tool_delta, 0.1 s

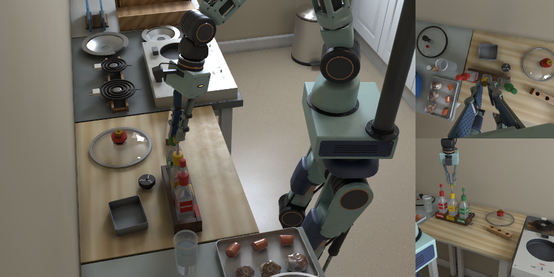R -81 852 1058, -20 96 -17, -63 1 77, 15. Base. Camera 1972, 0 64 77, 100 0 0

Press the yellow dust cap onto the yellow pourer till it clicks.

R500500505500500500486
